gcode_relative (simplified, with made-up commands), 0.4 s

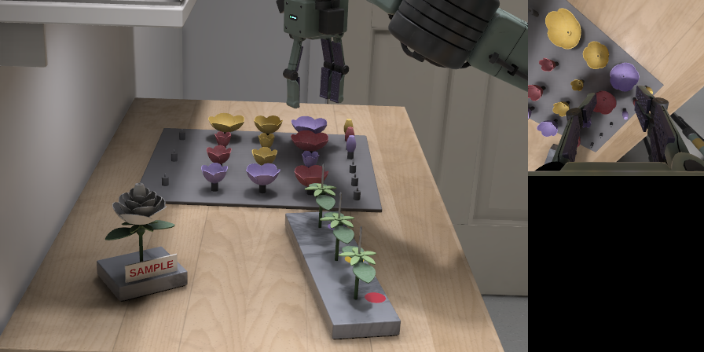R 636 -169 946, -1 1 -100, -80 -59 0, 62. Base. Camera 702 1134 1327, 0 -93 -37, -100 -1 3

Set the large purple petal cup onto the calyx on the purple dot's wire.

G91 G1 X0.8 Y-24.2 Z-24.8 A-0.2 B-0.2 C-1.5 S62.4
